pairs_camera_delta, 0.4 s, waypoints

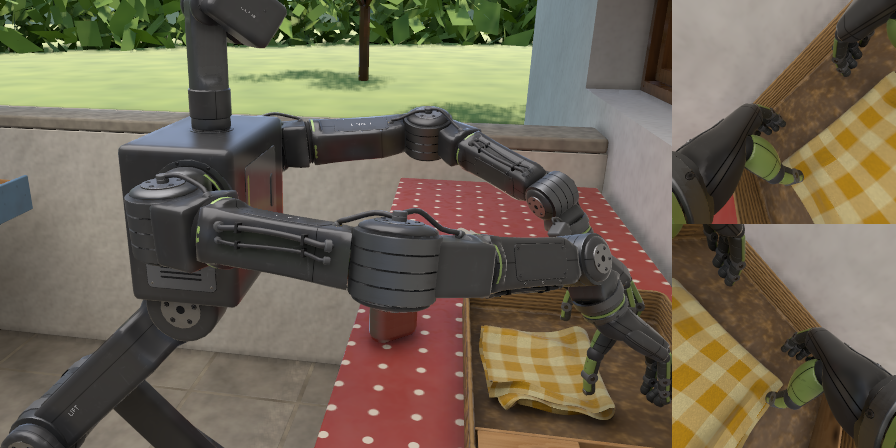R 401 231 884, -6 94 32, 100 5 5, 70, tips 15 4 124, 21 89 126, 4 89 125, -13 90 121, -27 88 110. L 432 159 1042, -6 94 35, -94 -17 30, 76, tips 15 -1 125, 21 -92 125, 4 -92 125, -13 -93 122, -28 -93 107. Base. Camera 565, 1 -94 -33

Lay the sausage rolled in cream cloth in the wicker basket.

R: position x=+7 y=-55 z=-23 rotation rx=+0.0 ry=+0.5 rz=+0.1 thumb thumb_x=+0 thumb_y=+1 thumb_z=+0 index index_x=+0 index_y=+0 index_z=+0 middle middle_x=+0 middle_y=+0 middle_z=+0 ring ring_x=+0 ring_y=+0 ring_z=+0 little little_x=-1 little_y=+3 little_z=-1 | L: position x=+5 y=-87 z=-1 rotation rx=+0.0 ry=-0.6 rz=-0.5 grip=-1 thumb thumb_x=+0 thumb_y=-1 thumb_z=+0 index index_x=+0 index_y=+0 index_z=+0 middle middle_x=+0 middle_y=+0 middle_z=+0 ring ring_x=+0 ring_y=+0 ring_z=+0 little little_x=+0 little_y=+0 little_z=+0 | base forward=+0 left=+0 turn_left=+0.0
